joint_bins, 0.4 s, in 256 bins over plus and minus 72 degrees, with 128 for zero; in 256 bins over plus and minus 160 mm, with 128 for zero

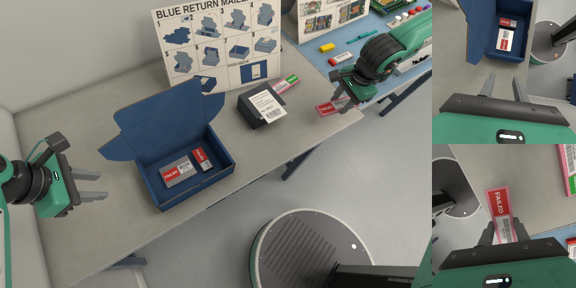R joints 86 72 -116 132 -112 69 4, 382 -323 81, 0 0 -100, 87 -49 0, 43. L joints 89 49 -99 68 120 -81 -94, 678 350 193, -13 -42 -90, -95 31 -1, 40. Torso joints 687. Base. Camera 392 295 690, 29 -35 -89, -75 -66 2

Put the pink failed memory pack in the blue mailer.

132 110 138 129 139 138 140 90 128 128 128 128 128 128 128 92 128 128 128 128
